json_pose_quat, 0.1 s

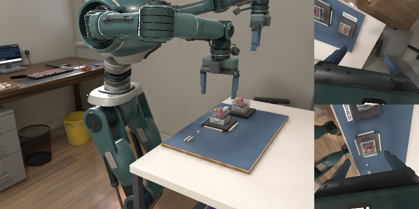R 420 -95 132, 1 1 -100, 98 -19 1, 100. L 500 186 260, 0 0 -100, 0 100 0, 110. Base. Camera 614 -1016 423, -39 85 -34, 91 41 -1
{"right": {"position": [0.420, -0.095, 0.132], "rotation": [0.000, -0.772, -0.636, -0.005], "gripper": 0.100}, "left": {"position": [0.500, 0.186, 0.260], "rotation": [0.000, -0.001, 1.000, 0.000], "gripper": 0.110}, "base": [0.000, 0.000, 0.000]}

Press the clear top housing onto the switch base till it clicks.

{"right": {"position": [0.399, -0.102, 0.165], "rotation": [0.001, -0.771, -0.636, -0.003]}, "left": {"position": [0.500, 0.185, 0.260]}}
